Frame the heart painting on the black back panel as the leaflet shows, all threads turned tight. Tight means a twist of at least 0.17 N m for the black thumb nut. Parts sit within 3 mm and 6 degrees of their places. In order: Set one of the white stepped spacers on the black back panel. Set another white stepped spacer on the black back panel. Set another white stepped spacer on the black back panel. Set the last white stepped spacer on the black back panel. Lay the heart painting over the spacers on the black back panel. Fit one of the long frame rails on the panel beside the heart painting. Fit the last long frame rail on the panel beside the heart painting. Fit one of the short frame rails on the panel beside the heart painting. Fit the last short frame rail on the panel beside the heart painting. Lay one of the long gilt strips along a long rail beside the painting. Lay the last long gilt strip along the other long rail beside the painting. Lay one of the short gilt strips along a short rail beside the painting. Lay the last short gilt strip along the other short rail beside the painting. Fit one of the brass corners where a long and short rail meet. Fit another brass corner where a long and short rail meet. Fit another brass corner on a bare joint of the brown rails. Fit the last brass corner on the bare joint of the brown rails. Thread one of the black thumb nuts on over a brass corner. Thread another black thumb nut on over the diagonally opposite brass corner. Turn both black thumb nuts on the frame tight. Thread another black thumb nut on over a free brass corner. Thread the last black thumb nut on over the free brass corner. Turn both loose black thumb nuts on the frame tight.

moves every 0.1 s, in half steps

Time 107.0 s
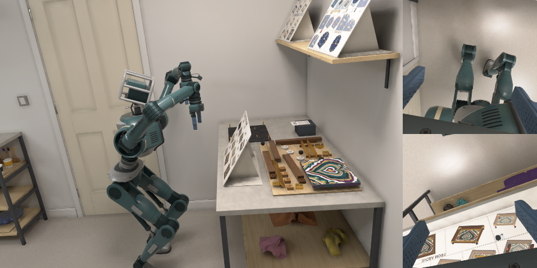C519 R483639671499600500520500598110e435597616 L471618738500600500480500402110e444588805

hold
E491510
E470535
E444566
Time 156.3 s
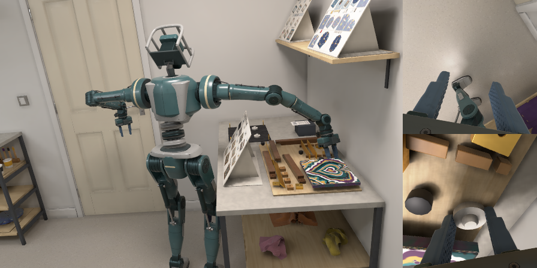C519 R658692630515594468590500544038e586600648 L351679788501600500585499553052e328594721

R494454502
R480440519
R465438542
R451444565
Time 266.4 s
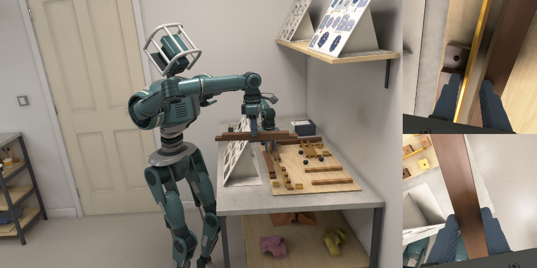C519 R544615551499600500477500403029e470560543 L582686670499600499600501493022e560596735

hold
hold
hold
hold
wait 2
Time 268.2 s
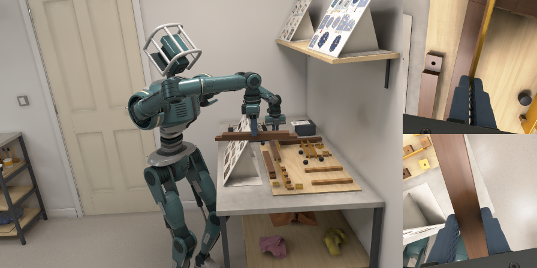C519 R545615552499600500477500403029e470560543 L593671680500600500600500493004e555593741

B499502521
B499503532
B499503542
B499504551
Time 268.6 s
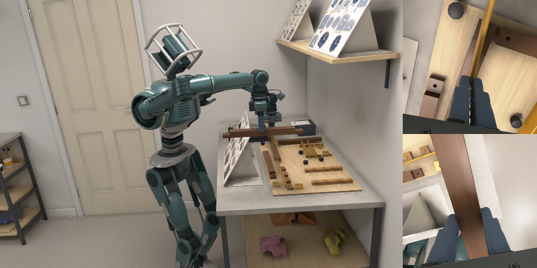C519 R555615563499600500488500401029e480560545 L590671695500600500600500503004e547593750

B498505559
B498505566
B498505573
B498506577
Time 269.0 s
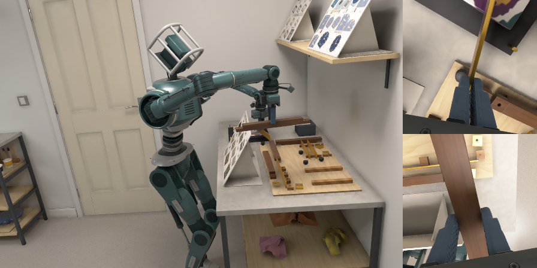C519 R571615587499600500508500400029e500560555 L579671724500600500597500523004e527593769

B497507580
B497507581
B497506581
B498506579
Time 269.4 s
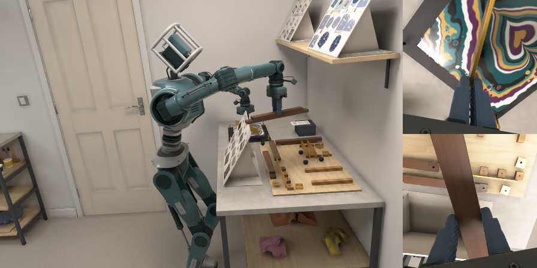C519 R583615620499600500531500405029e522560571 L559671755500600500589500546004e498593786

B498506575
B498505571
B498505565
B498505556
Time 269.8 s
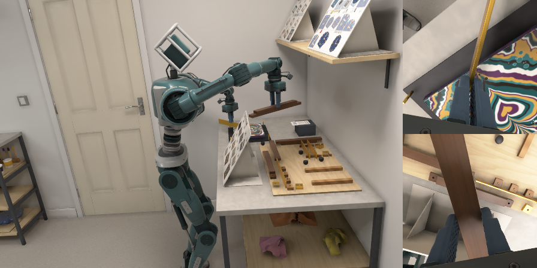C519 R588615649499600500550500413029e538560590 L536671776500600500578500563004e469593794

B499504548
B499503539
B499502528
B499501517
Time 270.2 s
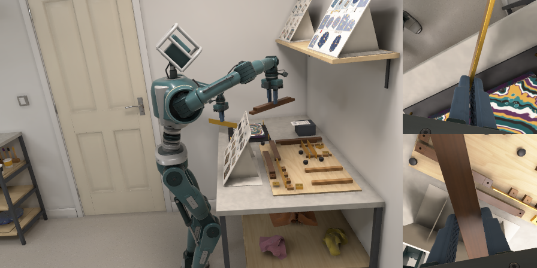C519 R587615664500600500558500419029e545560602 L523671785500600500571500570004e452593796

B500500508
B501501507
B501501515
B501502527
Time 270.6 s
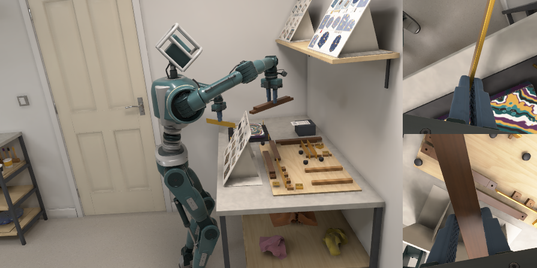C519 R588615669499600500561500421029e547560605 L519671788500600500568500573004e448593797

B501503538
B502504548
B503504556
B503504564
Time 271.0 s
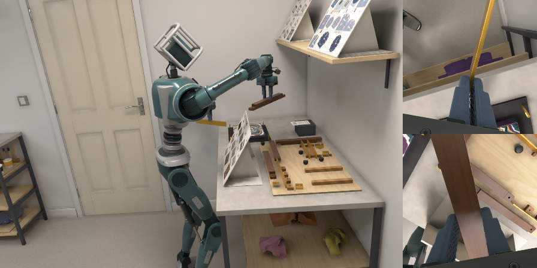C519 R585615691499600500572500431029e554560620 L500671798500600500557500582004e430593796

B503505570
B503506576
B503506579
B503506581
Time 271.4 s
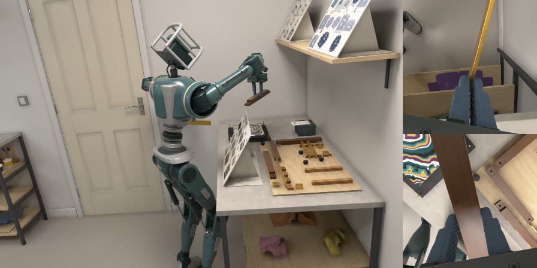C519 R576615722500600499586500449029e562560645 L469671807500600500537500593004e402593790

B503506582
B503506581
B503505578
B503505574
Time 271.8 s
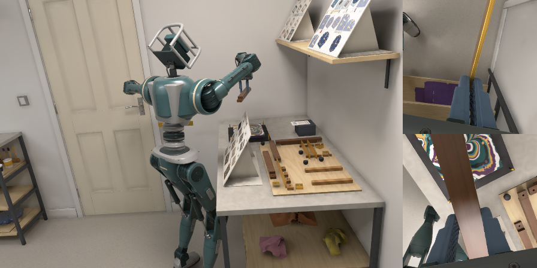C519 R559615752500600499596500470029e563560674 L435671809501600500514500599004e374593777

B503505568
B502505562
B502504554
B502503546
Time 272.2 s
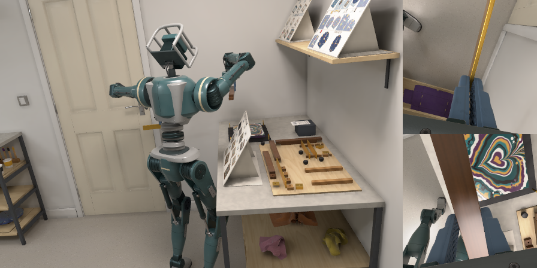C519 R542615771500600499599500488029e559560696 L409671806501600500497500600004e354593762

B502502535
B501502524
B500501514
hold
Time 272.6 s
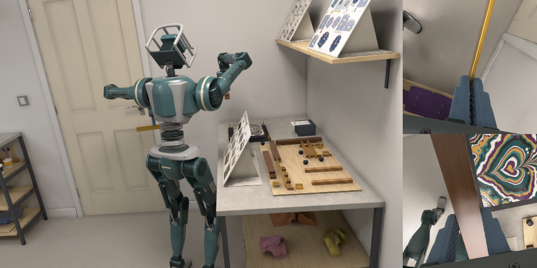C519 R535615777500600499600500494029e556560705 L400671803501600500490500600004e346593755

hold
hold
hold
hold
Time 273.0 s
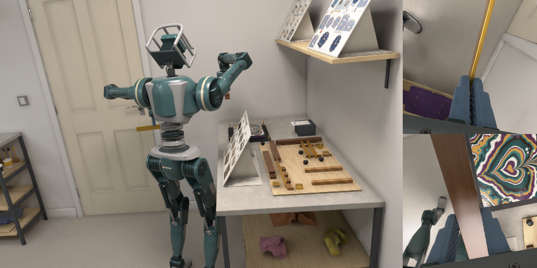C519 R535615777500600499600500494029e556560705 L401671803500600500490500600004e347593755

hold
hold
R500522500
R500550500
R502582499
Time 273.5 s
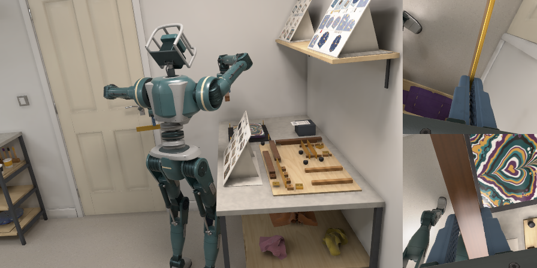C519 R535620777500600499600500494029e557562706 L401671803500600500490500600004e346593755

R502604499
R502618499
R502622499500502500500
R502624499
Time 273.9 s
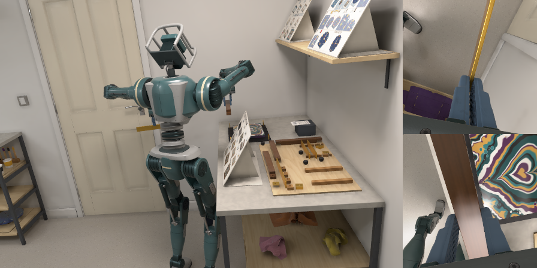C519 R535645777500600499600500493029e560573708 L401671803500600500490500600004e346593755

R501622497
R501618497e492556518
R500608500
R500582500
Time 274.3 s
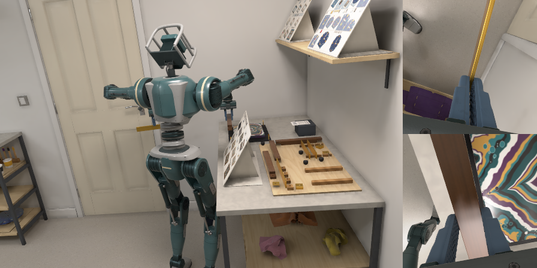C519 R536670776500600499600500493029e559586712 L401671803500600500490500600004e346593755

R500554500
R500528500
R500510500
hold
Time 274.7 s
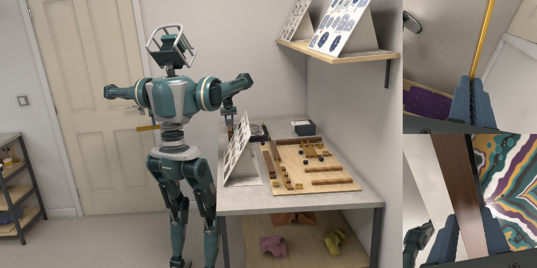C519 R536678776500600499600500493029e558591713 L401671803500600500490500600004e346593755

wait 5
R502500499
R502504499
R501508497
R499510498
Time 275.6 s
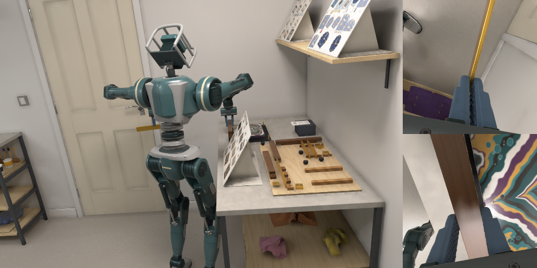C519 R536679776500600499600500493029e558591713 L401671803500600500490500600004e346593755

R500510500
R500508500
R500506500
hold
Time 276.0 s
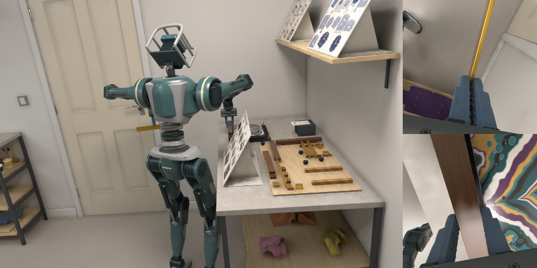C519 R536681776500600499600500493029e557592713 L401671803500600500490500600004e346593755

hold
hold
R500498500501500497500
hold
R497500499502500496500
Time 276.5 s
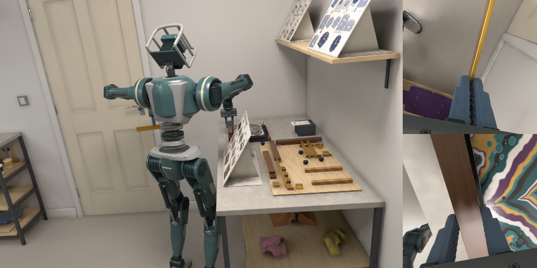C519 R536681776501600499600499493029e557592713 L401671803500600500490500600004e346593755

R497502499502500496500
R499504498502500496500
R499506498
R500508500
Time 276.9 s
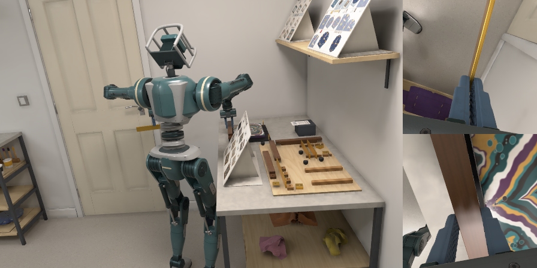C519 R536682776504600501600496493029e557592713 L401671803500600500490500600004e346593755

R500510500
R500510500
R500510500498500501500
R500510500
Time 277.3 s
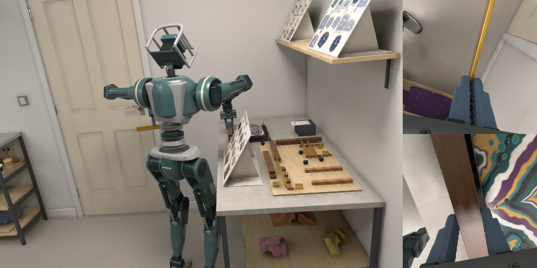C519 R536684776503600501600497493029e556593713 L401671803500600500490500600004e346593755

R501510502498500504500
R501510502
R501510502499500503500
R500510500499500503500
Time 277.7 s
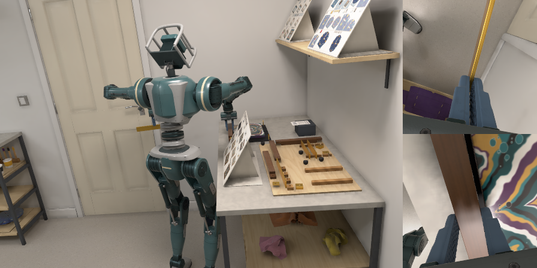C519 R536686776501600499600499493029e556596714 L401671803500600500490500600004e346593755

R500510500
R500506500
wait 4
R500502500
hold
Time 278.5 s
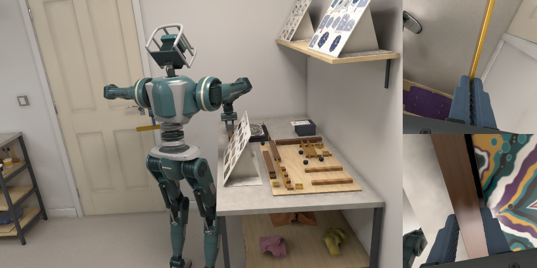C519 R536688776501600499600499493029e556597714 L401671803500600500490500600004e346593755

hold
R500502500498500501510
R500500500500500500509
R500500500500500500500
hold
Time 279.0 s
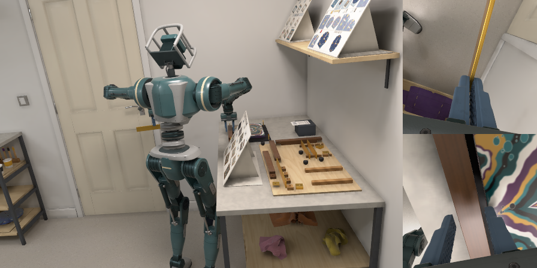C519 R536688776501600499600499493038e556597714 L401671803500600500490500600004e346593755

hold
hold
R508480498
R520460495500498500504
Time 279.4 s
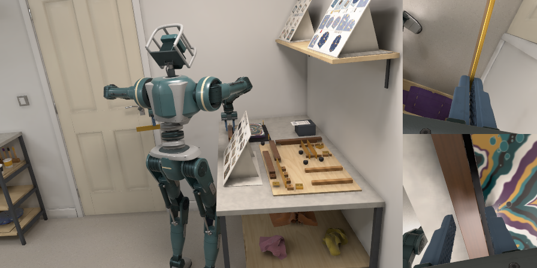C519 R537685776501600499600499493040e556596714 L401671803500600500490500600004e346593755

R551456491
R581466480500496500500
R603482463501494502500
R608494446501492502500
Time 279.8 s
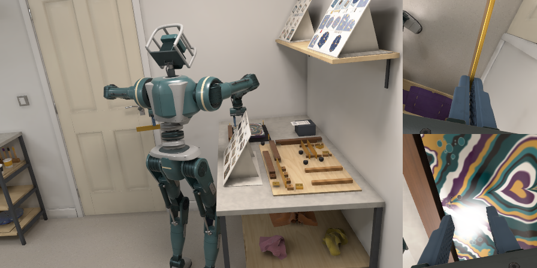C519 R554679770500600499600500497042e565592706 L401671803500600500490500600004e346593755

R599500423500492500500
R583500405500494500500e559478414 Le500498500
R565502390498494501500
R551500382498494501500
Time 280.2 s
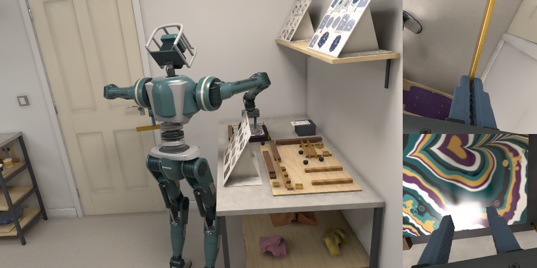C519 R571679749500600499600500502042e578588688 L401671803500600500490500600004e346593755

R536502375e546496380
R526500374500496500500e537504377
R517500372500494500500e525508369
R512500370e513514365
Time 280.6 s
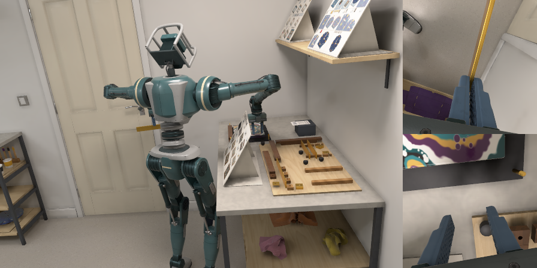C519 R575679722500600500600500506042e586588661 L401671803500600500490500600004e347592755

R506502371498496501500e501518367
R501500374498496501500e488516365
R498502378498496501500e473518367
R497502388
